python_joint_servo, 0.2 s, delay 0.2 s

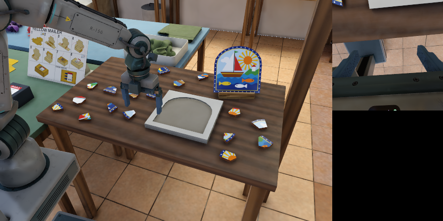R joints 82 13 32 112 -9 57 -39, 309 -344 174, -1 0 -100, -12 -99 0, 110. Torso joints 502. Base. Camera -323 -623 690, 75 23 -62, 27 -96 -3
arm.servo_j([1.429, 0.228, 0.557, 1.953, -0.150, 1.002, -0.679])
arm.gripper.move(0.110)
torso.move(0.502)
base.move(0.000, 0.000, 0.000)

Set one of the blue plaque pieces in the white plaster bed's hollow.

arm.servo_j([1.153, 0.417, 0.584, 1.815, -0.277, 0.997, -0.293])
